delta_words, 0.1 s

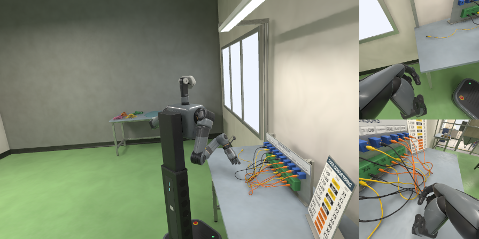R 393 751 1650, 42 89 20, 3 20 -98, 12, tips 17 27 108, 26 66 109, 6 44 75, -13 40 66. L 45 654 2260, -21 91 -36, -92 -31 -25, 13, tips 18 -26 108, 26 -67 108, 6 -44 75, -13 -41 67. Base. Camera 849, -2 22 98, 100 9 0

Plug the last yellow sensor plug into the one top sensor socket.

R right 0 open 1t500500500i500500500m500500500r500500499 L right 0 open 1t500500500i500500500m500501499r500501499 B500500519
